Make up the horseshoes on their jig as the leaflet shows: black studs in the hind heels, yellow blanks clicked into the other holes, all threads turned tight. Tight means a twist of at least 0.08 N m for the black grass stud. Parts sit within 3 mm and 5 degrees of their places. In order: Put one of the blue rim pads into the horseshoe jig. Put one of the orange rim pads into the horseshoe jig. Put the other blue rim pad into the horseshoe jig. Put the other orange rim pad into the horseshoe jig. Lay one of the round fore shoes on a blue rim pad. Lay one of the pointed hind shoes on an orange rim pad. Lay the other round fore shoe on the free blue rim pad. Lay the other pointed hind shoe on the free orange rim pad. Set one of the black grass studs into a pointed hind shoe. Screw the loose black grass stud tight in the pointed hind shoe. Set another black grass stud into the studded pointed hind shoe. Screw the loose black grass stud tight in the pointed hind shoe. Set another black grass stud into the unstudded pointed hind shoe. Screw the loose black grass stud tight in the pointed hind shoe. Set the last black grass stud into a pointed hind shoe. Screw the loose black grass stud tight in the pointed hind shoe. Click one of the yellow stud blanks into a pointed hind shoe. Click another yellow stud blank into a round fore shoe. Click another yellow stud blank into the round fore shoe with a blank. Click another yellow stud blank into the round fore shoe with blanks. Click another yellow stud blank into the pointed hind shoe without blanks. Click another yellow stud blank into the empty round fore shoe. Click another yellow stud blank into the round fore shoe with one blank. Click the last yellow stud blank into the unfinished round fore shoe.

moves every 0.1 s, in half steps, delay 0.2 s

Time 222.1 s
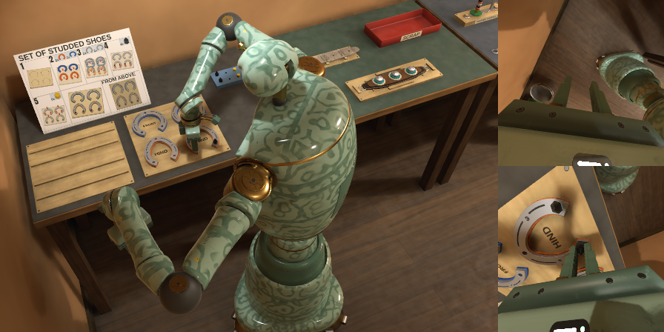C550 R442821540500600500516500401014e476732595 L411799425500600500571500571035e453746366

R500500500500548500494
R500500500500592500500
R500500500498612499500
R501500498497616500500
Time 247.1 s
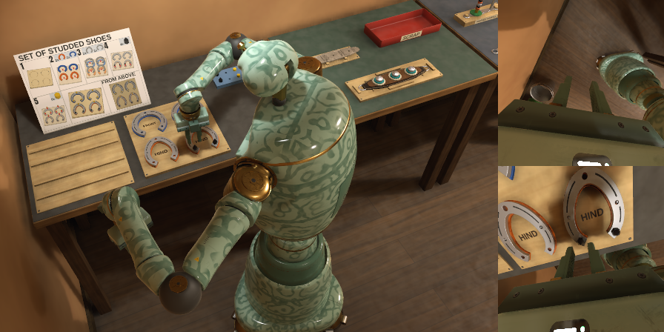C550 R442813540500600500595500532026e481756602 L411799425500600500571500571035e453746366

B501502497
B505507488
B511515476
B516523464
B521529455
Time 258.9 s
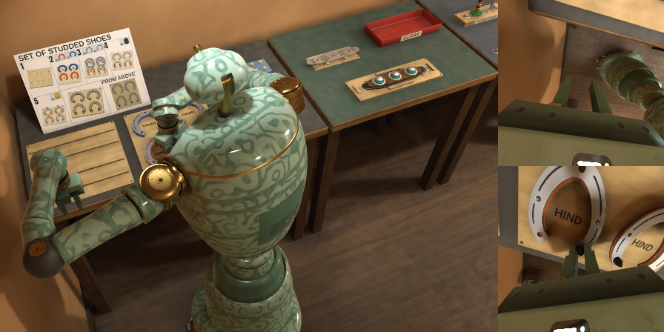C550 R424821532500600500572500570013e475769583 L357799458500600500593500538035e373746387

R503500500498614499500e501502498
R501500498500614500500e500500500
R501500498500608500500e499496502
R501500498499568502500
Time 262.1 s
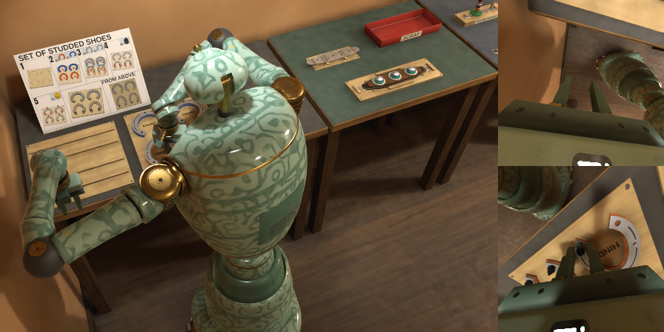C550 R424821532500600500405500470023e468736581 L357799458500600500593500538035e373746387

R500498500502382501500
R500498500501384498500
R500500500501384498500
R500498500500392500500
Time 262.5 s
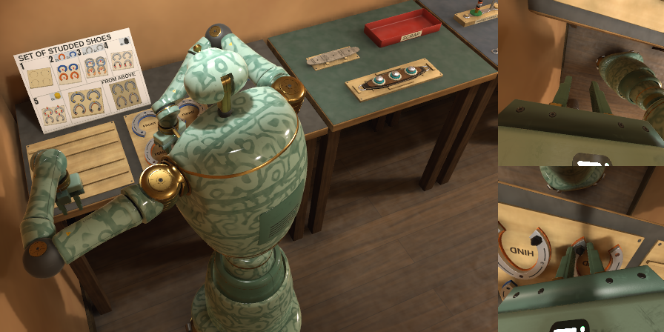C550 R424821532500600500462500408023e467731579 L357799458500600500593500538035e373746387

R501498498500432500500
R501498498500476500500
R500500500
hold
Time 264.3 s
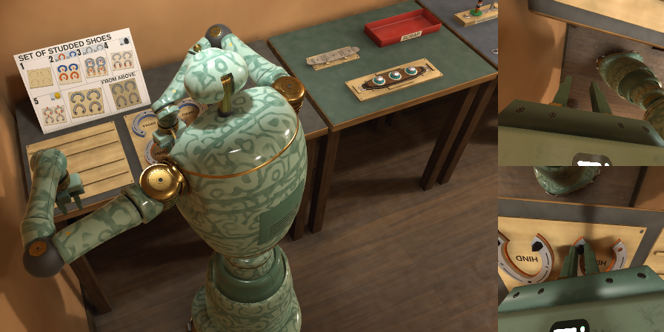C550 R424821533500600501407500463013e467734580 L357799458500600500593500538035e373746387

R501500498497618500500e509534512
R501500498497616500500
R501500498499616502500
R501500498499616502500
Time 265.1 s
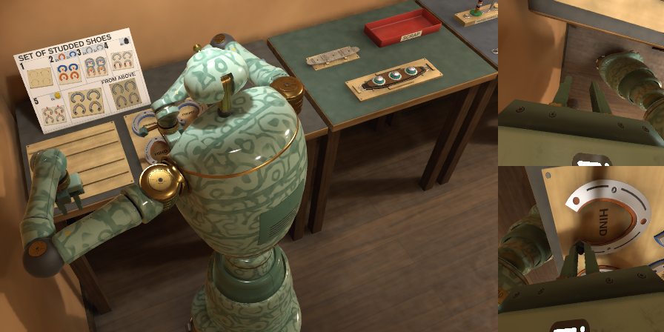C550 R424821532500600500481500598013e470746584 L357799458500600500593500538035e373745387

R500500500500618500500
R500500500498616499500
R500500500499616502500
R500500500499616502500
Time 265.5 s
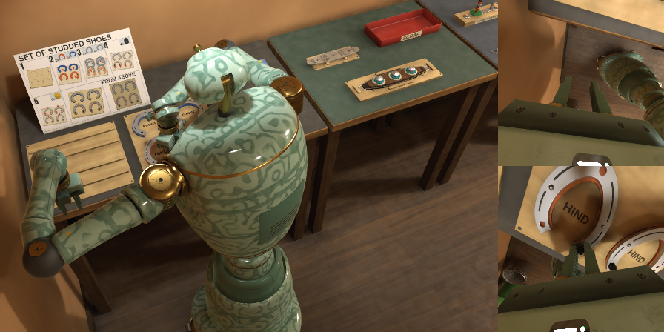C550 R424821532500600500554500584013e472753585 L357799458500600500593500538035e373745387

R501500498500616500500
R501500498498616499500
R500500500497616500500e510546497
R502500501499616502500
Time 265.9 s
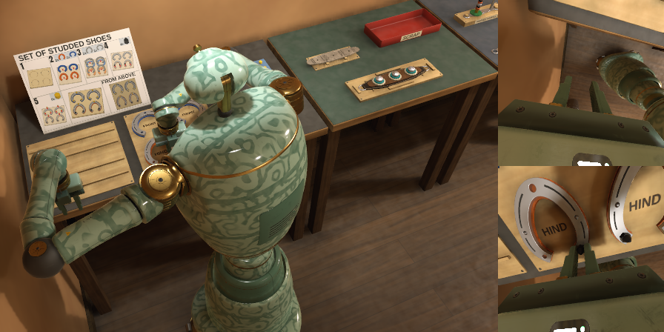C550 R424821532500600500599500513013e474761584 L357799458500600500593500538035e373745387

R503500500500590500500
R500500500500544500500
R500500500500512500500
hold
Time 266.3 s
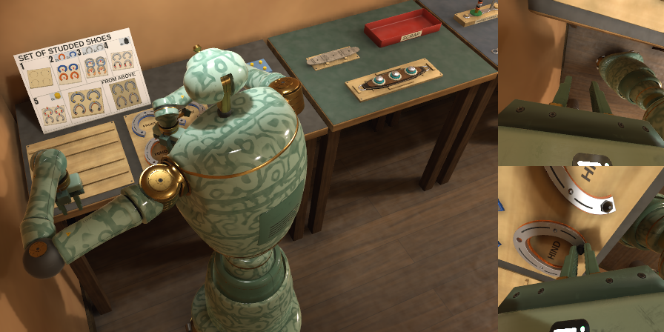C550 R424821532500600500588500452013e475767584 L357799458500600500593500538035e373746387

hold
hold
R501500498500500500510
hold
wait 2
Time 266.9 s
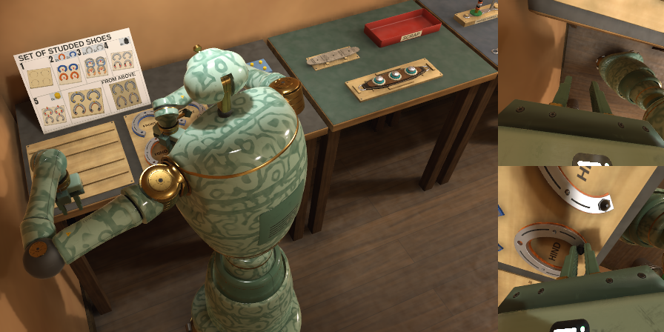C550 R424821532500600500587500452023e475767584 L357799458500600500593500538035e373746387

R500498500500492500500
R500498500500450500500
R500500500500406500500
R500500500500388500500
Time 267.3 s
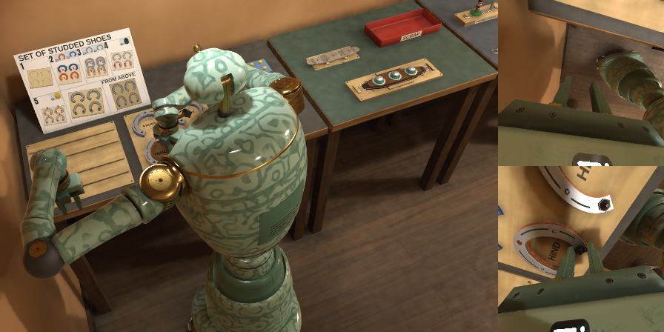C550 R424821532500600500591500458023e474766584 L357799458500600500593500538035e373746387

R500498500500384500500
R501498498500384500500
R503498500500384500500
R502498501500384500500
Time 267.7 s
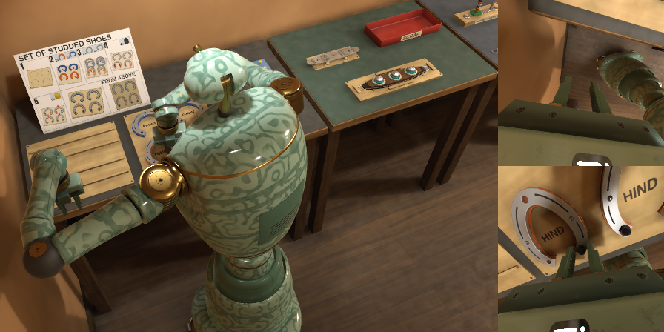C550 R424821532500600500587500549023e473757585 L357799458500600500593500538035e373746387

R500498500500384500500
R500498500500384500500
R501498498500384500500
R501500498500384500500
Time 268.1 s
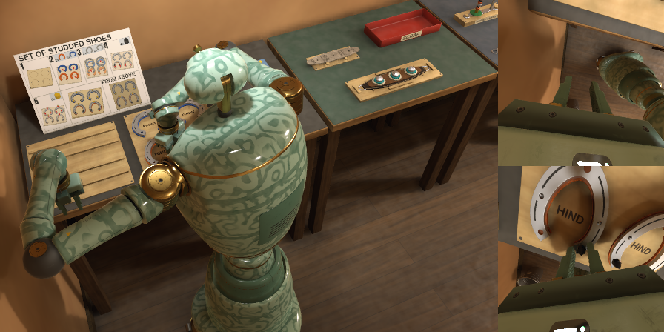C550 R424821532501600500530500595023e471749584 L357799458500600500593500538035e373746387

R500500500500384500500
R500498500500384500500
R501498498500384500500
R501498498500384500500
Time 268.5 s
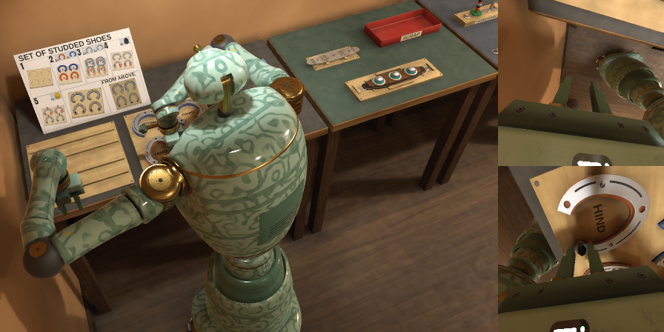C550 R424821532500600500446500584023e469742583 L357799458500600500593500538035e373746387

R500500500500384500500
R500500500500384500500
R500498500500384500500
R501498498500382500500
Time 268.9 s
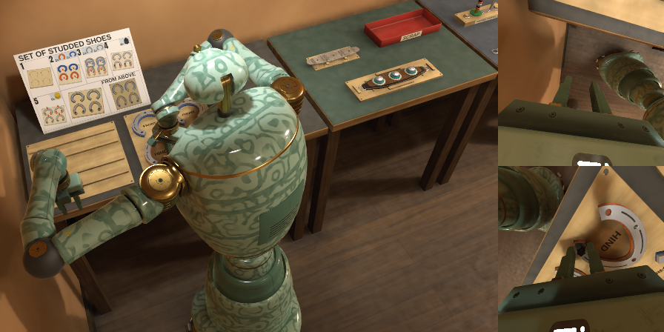C550 R424821532500600500400500502023e468737581 L357799458500600500593500538035e373746387

R500498500500384500500
R502500501500384500500
R500500500500384500500
R501498498502384501500
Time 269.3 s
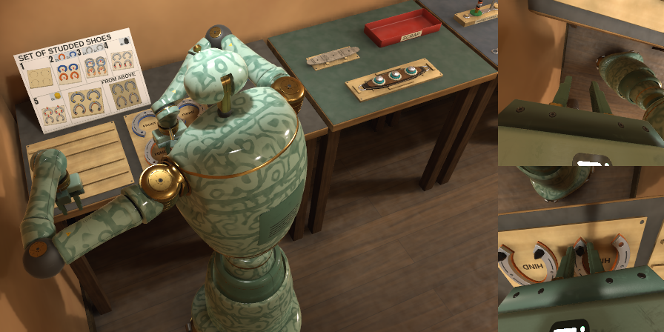C550 R424821532500600500426500432023e467732579 L357799458500600500593500538035e373746387

R501498498502392501500
R502500501501432498500
R500500500501474498500
R500498500500496500500
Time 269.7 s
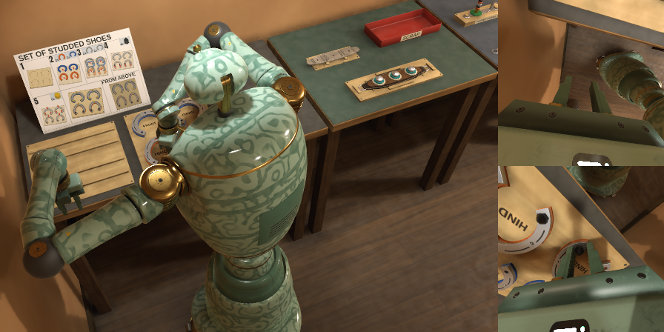C550 R424821532500600500498500400023e466728578 L357799458500600500593500538035e373746387

hold
R501500498500502500485
R501500498
hold
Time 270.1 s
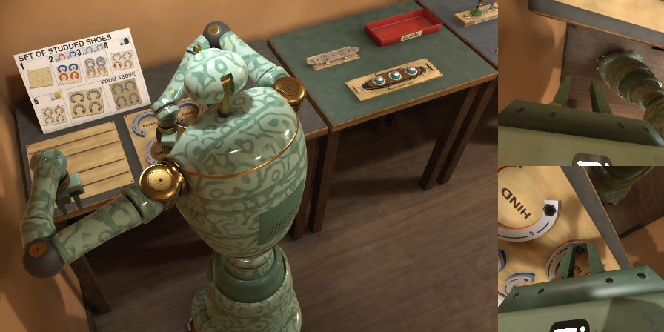C550 R424821532500600500502500400023e466728578 L357799458500600500593500538035e373746387

hold
R501500498500508500494
R501500498500548500500
R501500498500592500500
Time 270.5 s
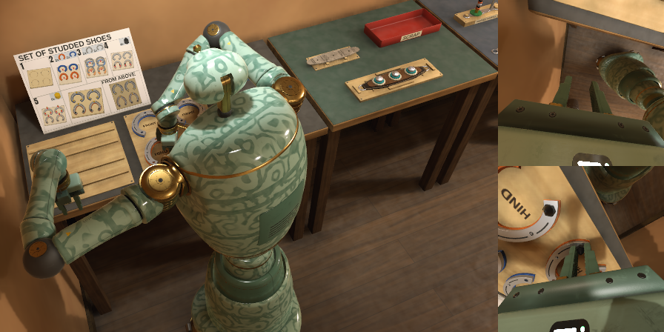C550 R424821532500600500500500400014e466728578 L357799458500600500593500538035e373746387

R501500498499612502500
R501500498499616502500
R501500498497618500500e509528514
R501500498497618500500
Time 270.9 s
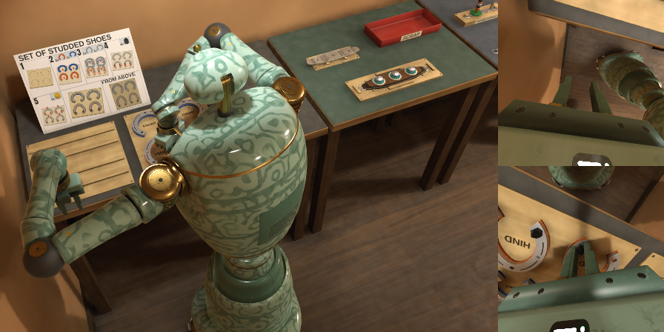C550 R424821532500600501431500427013e467731579 L357799458500600500593500538035e373746387

R501500498497618500500
R501500498499618502500
R501500498499618502500
R501500498497616500500
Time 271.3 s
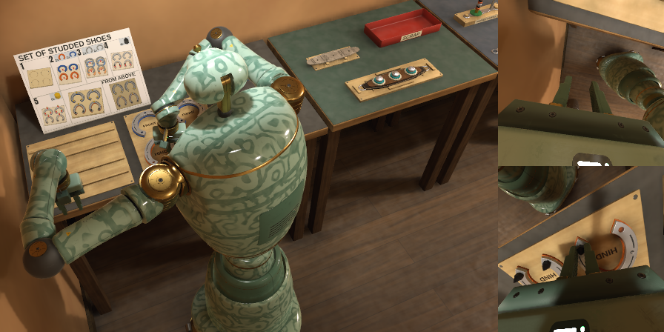C550 R424821532500600501400500506013e468737581 L357799458500600500593500538035e373746387

R501500498497616500500
R501500498499616502500
R500500500500618500500
R500500500500618500500
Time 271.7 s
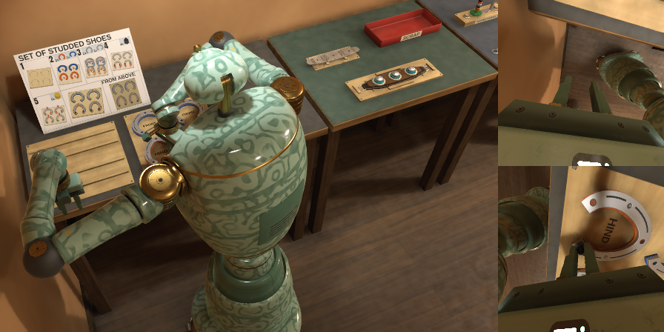C550 R424821532500600500441500580013e470743583 L357799458500600500593500538035e373746387

R500500500499616502500
R500500500499616502500
R500500500500616500500
R501500498500616500500e510542503
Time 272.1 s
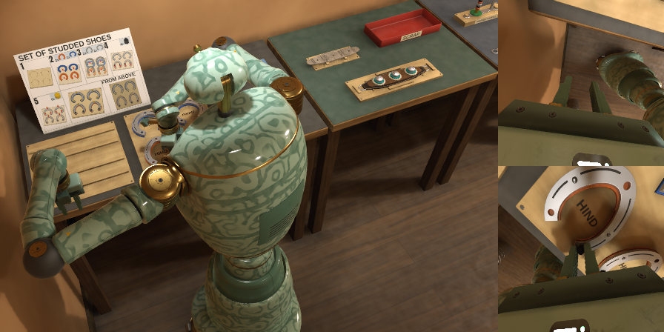C550 R424822532500600500524500597013e471749584 L357799458500600500593500538035e373746387

R501500498499616502500
R501500498499616502500
R500500500498616499500
R500500500498616499500
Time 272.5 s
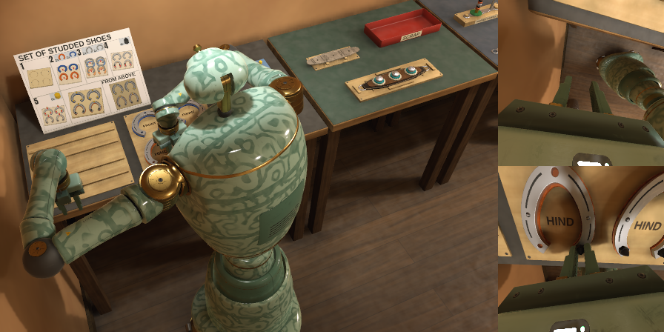C550 R424822532500600500590500544013e473758585 L357799458500600500593500538035e373745387

R502500501500616500500
R503500500500608500500
R501500498499568502500
hold
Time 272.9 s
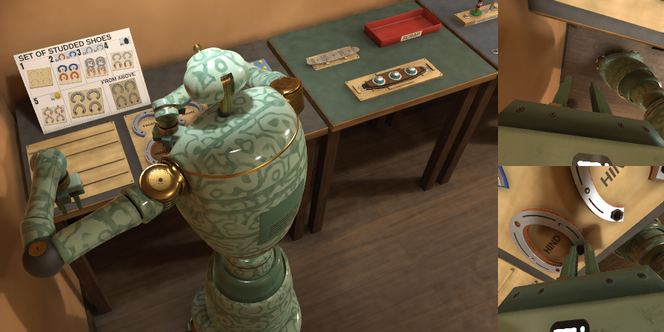C550 R424822532500600500592500462013e475766584 L357799458500600500593500538035e373745387

R501500498500504500500
hold
hold
R500500500500498500510
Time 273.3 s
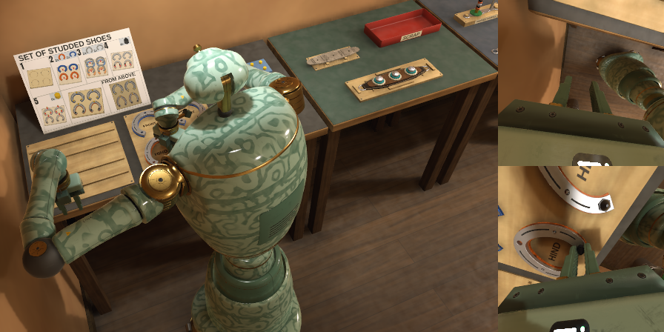C550 R424822532500600500587500452013e475767584 L357799458500600500593500538035e373745387

hold
hold
hold
R501498498500492500500
R501498498500452500500
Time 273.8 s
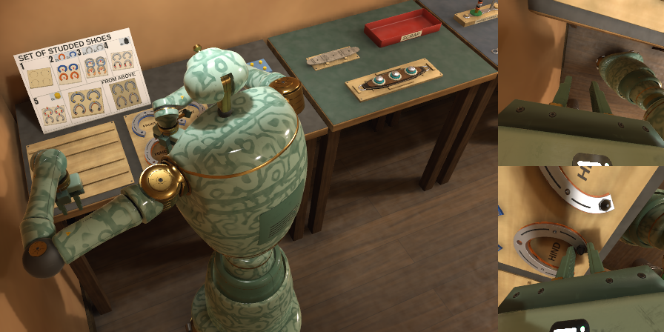C550 R424822532500600500588500452023e475767584 L357799458500600500593500538035e373745387

R500500500500408500500
R502500501500388500500
R502498501500384500500
R501498498500384500500
